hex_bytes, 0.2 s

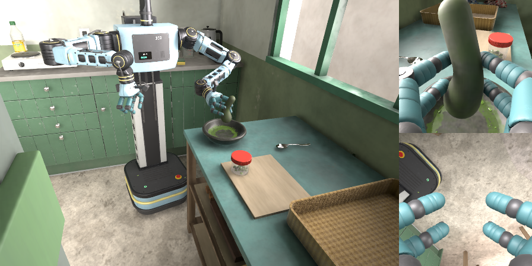R -272 452 949, 8 100 -2, -25 0 -97, 37, tips 19 -26 111, 19 27 111, -19 27 111, -19 -26 111. L 137 475 1052, 54 19 -82, -84 0 -55, 24, tips 19 20 130, 19 -20 130, -19 -27 130, -19 26 130. Base. Camera 633, 1 50 87, 100 -2 0

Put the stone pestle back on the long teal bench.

805801802800800800ABB8008008008008008008008008008008008008EA78771F7F98097FAEAB800800800800800800800800800800800800800800800
